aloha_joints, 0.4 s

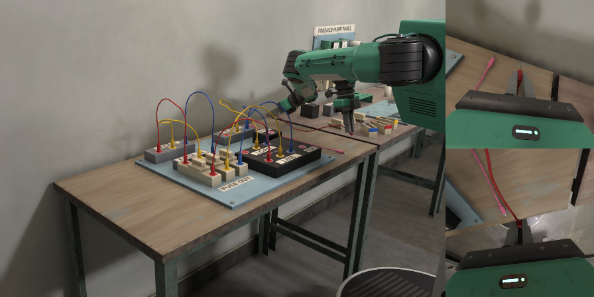R joints 84 22 -102 111 -85 80 -97, 409 -26 76, -27 -2 -96, 8 -100 0, 11. L joints 81 -3 -116 54 37 -66 -74, 826 3 46, 76 29 -58, 36 -93 1, 11. Torso joints 610. Base. Camera -567 1284 558, 76 -55 -34, -58 -81 2
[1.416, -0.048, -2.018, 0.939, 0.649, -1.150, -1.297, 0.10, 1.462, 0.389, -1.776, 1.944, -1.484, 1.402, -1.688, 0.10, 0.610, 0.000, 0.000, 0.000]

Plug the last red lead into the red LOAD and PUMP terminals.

[1.537, 0.111, -1.924, 1.130, 0.856, -1.345, -1.311, 0.00, 1.575, 0.223, -1.721, 1.978, -1.582, 1.434, -1.662, 0.00, 0.609, 0.000, 0.000, 0.000]
